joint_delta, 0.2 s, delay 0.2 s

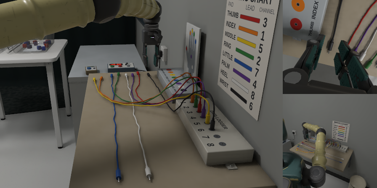R joints 103 3 64 49 -63 -80 -23, 965 68 875, -1 0 -100, -90 45 1, 32. Torso joints 525. Base. Camera 242 -920 1219, 52 76 -38, 83 -56 0

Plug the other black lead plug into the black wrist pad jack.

R493500496501500510487500 B500500500
